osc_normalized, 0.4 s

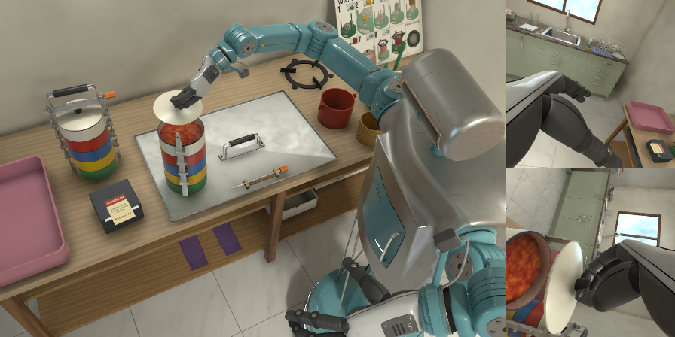R 629 -347 340, 74 -21 -63, 35 93 9, 12, tips 18 35 124, 24 65 125, 4 59 121. L 436 317 545, 44 -72 -54, -82 -57 10, 96, tips 15 12 123, 21 -106 124, 4 -106 125. Base. Camera 596 560 1137, -12 -62 -77, -99 15 4

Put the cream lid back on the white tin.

[-0.003, 0.048, -0.033, -0.004, -0.002, 0.023, 1.00, 0.000, 0.000, 0.000, 0.000, 0.000, 0.000, 0.000, 0.000, 0.000, 0.000, 0.000, 0.000, 0.000, 0.000, 0.000, -1.00, 0.000, 0.000, 0.000, 0.000, 0.000, 0.000, 0.000, 0.000, 0.000, 0.000, 0.000, 0.000]
